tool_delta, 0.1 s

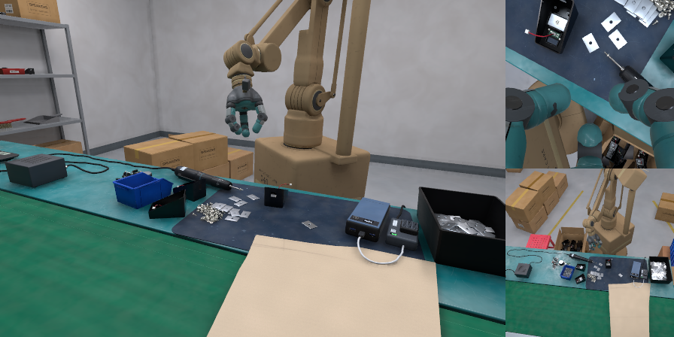R -15 159 832, 12 91 -41, -91 27 33, 36, tips 0 -28 119, 25 14 119, -25 14 119. Camera 342, 1 32 95, 100 -2 0

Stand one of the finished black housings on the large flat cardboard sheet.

R522468538492497491494t500503499i495497498m505497498
